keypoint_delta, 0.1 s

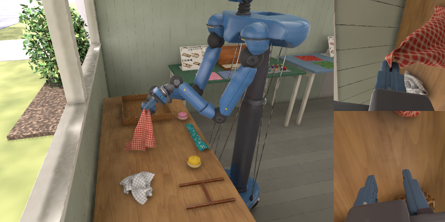R -171 802 1353, -36 93 -8, -90 -37 -21, 41. L -124 601 1158, -76 63 -17, 61 78 14, 2. Base. Camera 929, -1 48 88, 100 2 0

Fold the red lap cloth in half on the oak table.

R500500500 L524473505492493498489483498 B500500500
